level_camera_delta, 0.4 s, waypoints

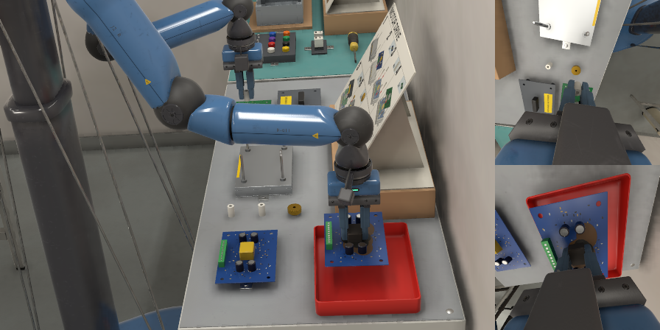R 126 897 1315, -1 100 0, 100 1 -7, 27. L -78 846 1882, 0 100 0, -100 0 7, 14. Base. Camera 987, -4 49 87, 100 9 0

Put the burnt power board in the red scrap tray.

R504527497500498500473 L500500500500499500486 B500500500
